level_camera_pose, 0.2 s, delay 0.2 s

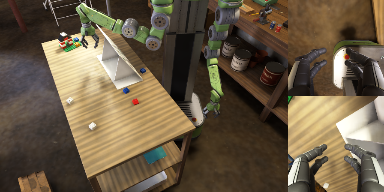R -388 909 1347, 0 100 0, 100 0 -1, 44, tips 19 -30 146, 18 30 147, -18 30 146, -18 -30 146. L 503 1423 1113, 0 100 0, -100 0 -4, 49, tips 18 33 146, 18 -33 146, -18 -33 146, -18 33 146. Base. Camera 1865, -1 73 68, 100 2 0
R403727587500600500600500499044t500500500i500500500m500500500r500500500 L626856528500600500400500496049t500500500i500500500m500500500r500500500 B500500500

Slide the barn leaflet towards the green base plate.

Rt500501500 L626856528500600500400500496050i500499500m500499500r500501500 B611548499
